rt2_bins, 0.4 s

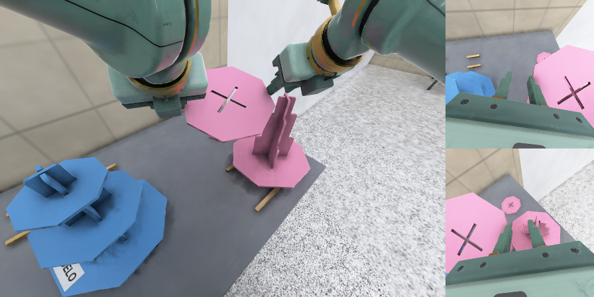R 518 -129 306, 66 18 -73, 27 -96 1, 33. L 450 102 305, 64 23 -73, 32 -95 -3, 33. Base. Head 0 46. Camera 176 0 465, 70 0 -72, 0 -100 0

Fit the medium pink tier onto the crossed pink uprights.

0 108 108 130 129 127 128 171 109 105 130 129 126 129 171 128 128 128 128 128
